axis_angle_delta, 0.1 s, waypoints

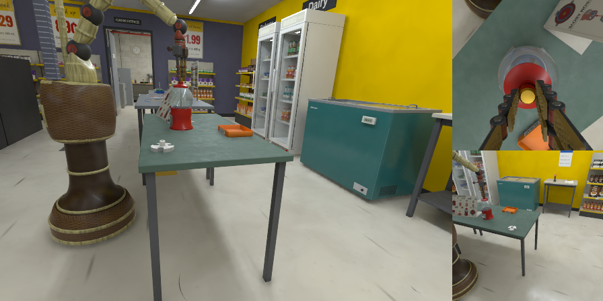R 526 -370 1054, 0 0 -100, 86 51 0, 26. Base. Camera -82 -1727 1050, 56 78 -29, 82 -57 4

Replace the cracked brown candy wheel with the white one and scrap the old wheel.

position: -0.1 0.1 0.1; rotation: 0.00 0.00 1.00 27.5; gripper: 1.5
base: 0.0 0.1 0.0
